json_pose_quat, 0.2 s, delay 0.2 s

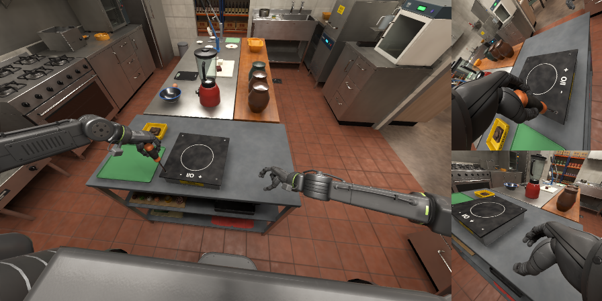R 417 -117 173, -10 51 -85, 98 21 1, 44, tips 13 11 105, 20 68 105, 6 68 105, -8 34 55, -18 33 50. L 463 333 251, -2 2 -100, -75 66 3, 25, tips 14 -19 104, 21 -56 105, 5 -57 105, -9 -36 47, -18 -35 43. Base. Head 6 52. Camera 127 7 722, 62 6 -78, 10 -99 0
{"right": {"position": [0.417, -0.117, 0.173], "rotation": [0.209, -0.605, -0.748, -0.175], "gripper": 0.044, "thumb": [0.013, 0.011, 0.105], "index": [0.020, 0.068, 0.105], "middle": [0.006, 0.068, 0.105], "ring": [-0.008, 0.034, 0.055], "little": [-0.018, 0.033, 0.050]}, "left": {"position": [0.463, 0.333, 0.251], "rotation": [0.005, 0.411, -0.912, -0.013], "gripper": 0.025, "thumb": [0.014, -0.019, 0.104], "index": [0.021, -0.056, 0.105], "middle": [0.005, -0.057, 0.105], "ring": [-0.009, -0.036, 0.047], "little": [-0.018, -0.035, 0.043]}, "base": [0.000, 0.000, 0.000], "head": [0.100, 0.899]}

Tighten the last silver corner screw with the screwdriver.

{"right": {"ring": [-0.008, 0.034, 0.054]}, "left": {"position": [0.466, 0.332, 0.251], "rotation": [-0.001, -0.022, -1.000, -0.003], "gripper": 0.009, "thumb": [0.014, -0.039, 0.098], "index": [0.019, -0.048, 0.103], "middle": [0.005, -0.047, 0.102], "ring": [-0.009, -0.036, 0.046]}}
